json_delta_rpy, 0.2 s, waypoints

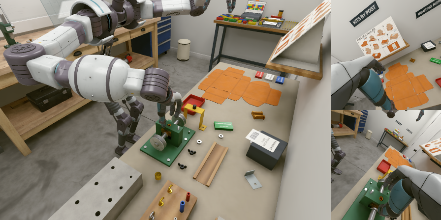R 649 -470 146, 1 -1 -100, 16 99 0, 58, tips 22 17 153, 34 95 154, 9 95 154. L 659 164 462, 0 0 -100, -100 0 0, 119, tips 22 14 152, 30 -130 154, 6 -130 154. Base. Camera 875 -1007 656, -32 71 -63, 91 42 0

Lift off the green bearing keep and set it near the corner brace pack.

{"right": {"position": {"x": 0.1, "y": 0.2, "z": 0.1}, "rotation": {"roll": 0.4, "pitch": 0.5, "yaw": -0.2}, "grip": 0.44, "thumb": {"thumb_x": 0.0, "thumb_y": 1.4, "thumb_z": 0.0}, "index": {"index_x": 0.0, "index_y": -1.0, "index_z": 0.0}, "middle": {"middle_x": 0.0, "middle_y": -1.0, "middle_z": 0.0}}, "left": {"position": {"x": -0.1, "y": 0.1, "z": 0.0}, "rotation": {"roll": 0.2, "pitch": 0.0, "yaw": 0.0}}, "base": {"forward": -0.1, "left": 0.5, "turn_left": 0.0}}
